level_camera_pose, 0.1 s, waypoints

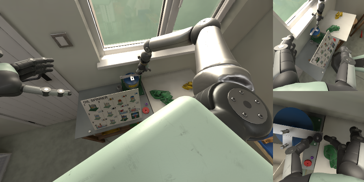R 44 624 621, -11 96 25, 86 -3 50, 30, tips 0 -25 144, 23 88 140, 0 22 146, -23 89 139. L -291 251 220, 53 59 61, 65 18 -74, 126, tips 0 76 145, 23 -74 147, 0 -74 147, -23 -74 147. Base. Camera 837, 0 84 55, 100 0 0
R511656405489596525586497550030t500500500i500500500m500500500r500500500 L427563305553559561565518426126t500500500i500500500m500500500r500500500 B500500500

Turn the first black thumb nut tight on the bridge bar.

R511656405489596525586497550031t500501500i500513491m500501500r500512491
